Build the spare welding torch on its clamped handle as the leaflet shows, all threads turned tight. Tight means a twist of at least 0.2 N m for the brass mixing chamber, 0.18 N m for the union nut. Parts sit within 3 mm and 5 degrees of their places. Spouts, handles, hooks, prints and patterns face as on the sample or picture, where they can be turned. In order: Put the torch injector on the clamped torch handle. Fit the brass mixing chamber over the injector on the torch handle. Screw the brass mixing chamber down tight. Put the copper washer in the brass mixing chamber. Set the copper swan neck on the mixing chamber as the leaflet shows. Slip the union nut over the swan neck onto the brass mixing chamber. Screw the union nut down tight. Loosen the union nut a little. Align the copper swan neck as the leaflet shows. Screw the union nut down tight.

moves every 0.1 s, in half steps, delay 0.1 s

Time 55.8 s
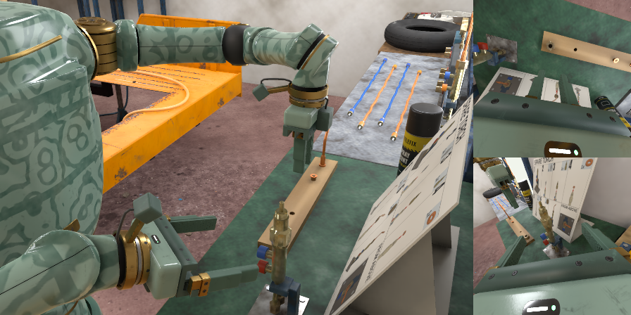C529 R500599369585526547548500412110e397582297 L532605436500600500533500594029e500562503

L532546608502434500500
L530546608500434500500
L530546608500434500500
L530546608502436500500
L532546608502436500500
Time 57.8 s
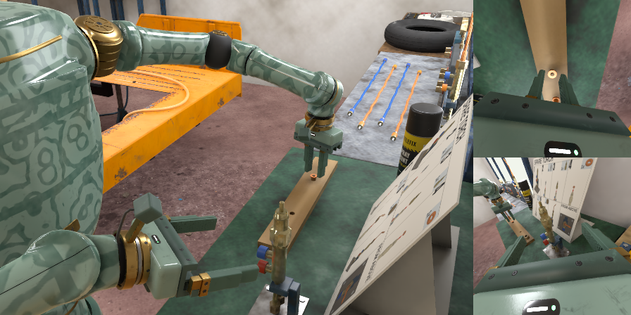C529 R500599369585526547548500412110e397582297 L549641487499600500432500573029e488571523

L498504498500500498497
hold
L500500500500500500497
hold
L500498500500500500497
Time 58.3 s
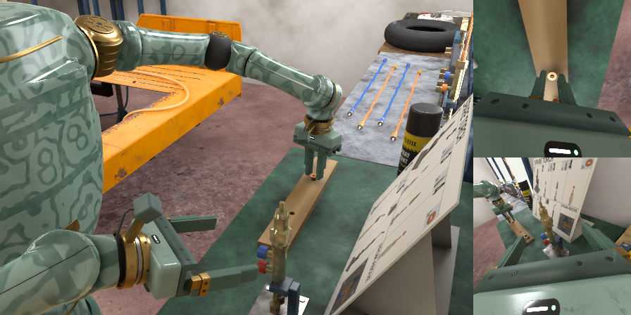C529 R500599369585526547548500412110e397582297 L549642486500600500432500573023e487572523

hold
L498498500500500500497
hold
L500500500500500500497
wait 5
L498500498
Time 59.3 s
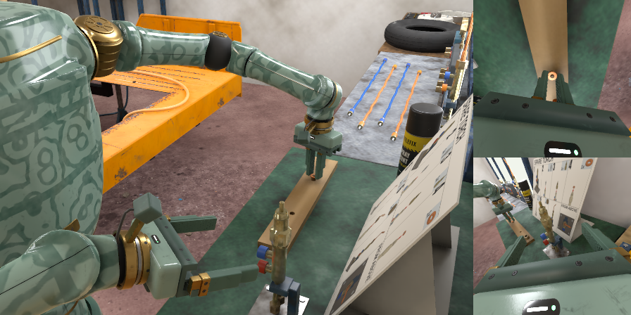C529 R500599369585526547548500412110e397582297 L549642486500600500432500573017e488572523

hold
hold
hold
L500476500
L499452494500498500500
L491438473500486500500
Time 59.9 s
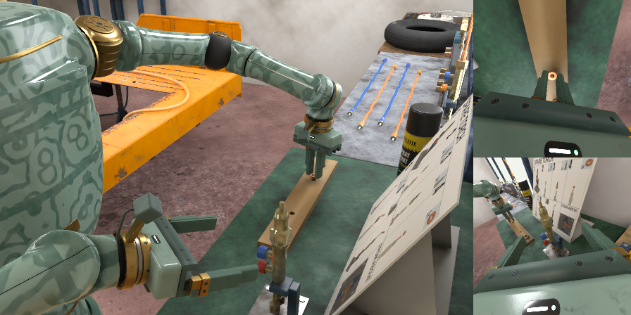C529 R500599369585526547548500412110e397582297 L549640486500600500432500573017e487571523

L483436446500470500500
L475440417500456500500
L469446396500446502500e528478466
L465450389500442502500
L466450391500440500500
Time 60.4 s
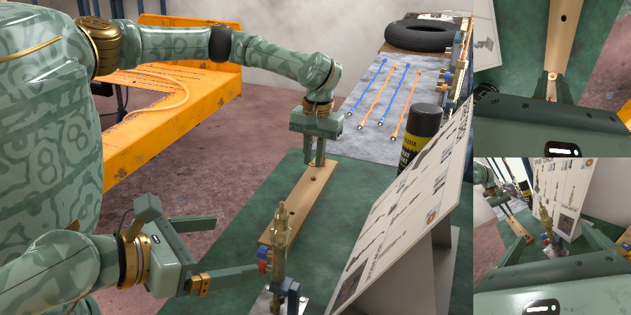C529 R500599369585526547548500412110e397582297 L543623466500600500410500543017e493564517

L465450389500440500500
L465450389498440502500
L465450389498440502500
L465448389500440500500
L464448391500440500500
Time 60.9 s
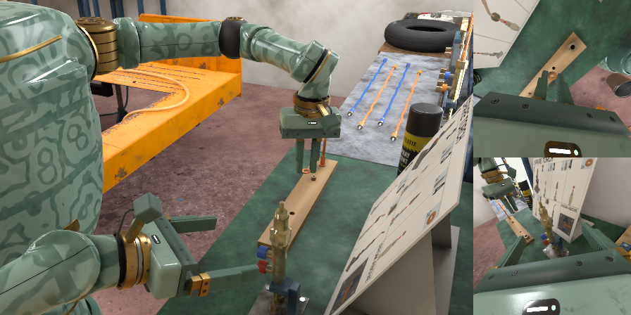C529 R500599369585526547548500412110e397582297 L533609436500600500401500488017e502556499

L464450391498440500500
L466450391498440500500
L466450391498442502500
L464448391498442502500
L464448393500442500500
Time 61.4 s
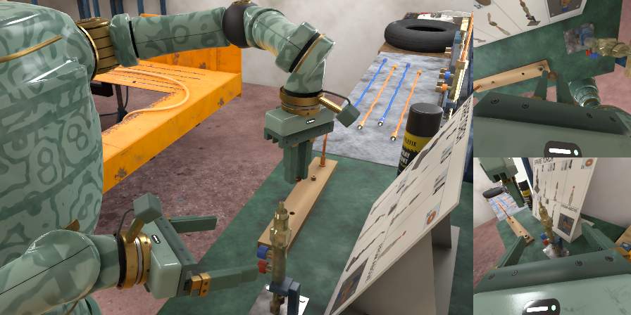C529 R500599369585526547548500412110e397582297 L524596409500600500420500441017e504545478

L468452400500446500500
L472462414498454500500
L481486447498472498500
L492508479500488498500
L499512496498496500500
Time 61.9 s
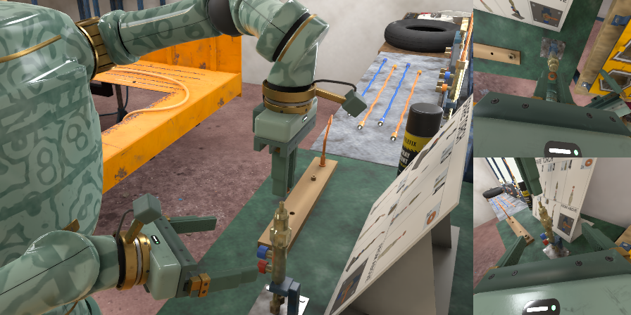C529 R499599369585526547548500412110e397582297 L516587384500600501454501411017e499535455

hold
hold
hold
L498508502
L499516504
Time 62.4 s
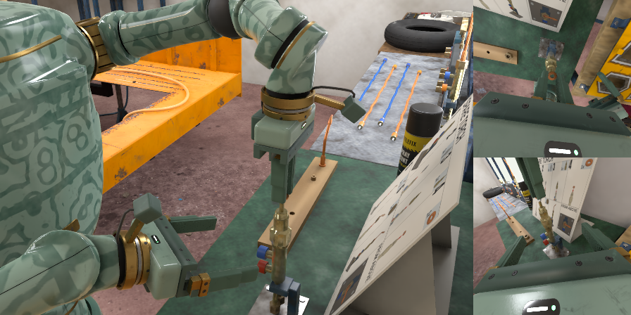C529 R499599369585526547548500412110e397582297 L516588384500600500455500411017e500536455

L501516504
L500512502
L498506500
hold
hold
